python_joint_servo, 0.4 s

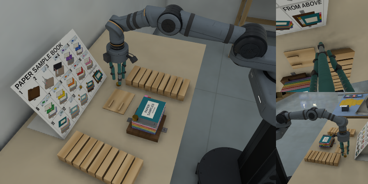R joints 10 2 76 39 -21 74 -52, 726 -135 46, 3 -1 -100, 33 -94 2, 40. Torso joints 845. Base. Camera 514 709 832, 9 -69 -72, -99 -13 0
arm.servo_j([0.171, 0.036, 1.325, 0.684, -0.366, 1.295, -0.904])
arm.gripper.move(0.040)
torso.move(0.845)
base.move(0.000, 0.000, 0.000)

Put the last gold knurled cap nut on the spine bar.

arm.servo_j([0.183, 0.022, 1.358, 0.670, -0.355, 1.271, -0.983])
